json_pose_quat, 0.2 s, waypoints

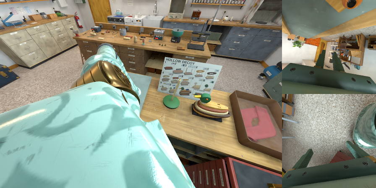R 16 -340 734, -37 -26 -89, 9 94 -31, 110. L -14 512 920, -90 10 -42, -12 -99 1, 24. Base. Head 69 48. Camera 61 74 1483, 24 62 -75, 93 -36 0
{"right": {"position": [0.016, -0.340, 0.734], "rotation": [0.180, -0.075, -0.970, 0.148], "gripper": 0.110}, "left": {"position": [-0.014, 0.512, 0.920], "rotation": [0.026, -0.842, 0.055, 0.536], "gripper": 0.024}, "base": [0.000, 0.000, 0.000], "head": [1.207, 0.845]}

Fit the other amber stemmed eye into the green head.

{"right": {"position": [0.016, -0.340, 0.735]}, "base": [0.005, -0.001, 0.001]}
